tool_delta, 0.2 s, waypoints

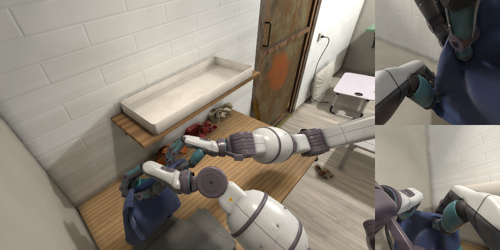R -112 538 474, -77 51 -37, -63 -61 47, 3, tips 21 43 153, 30 67 156, 7 66 154. L -226 531 368, -80 54 -27, 59 61 -52, 2, tips 21 -50 151, 31 -72 153, 6 -73 154. Base. Camera 844, -7 61 79, 99 11 0

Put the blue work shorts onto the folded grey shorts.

R490494512504503498497t505535485i499474489m500489495 L509509519498501500498t505476489i499518492m500510495
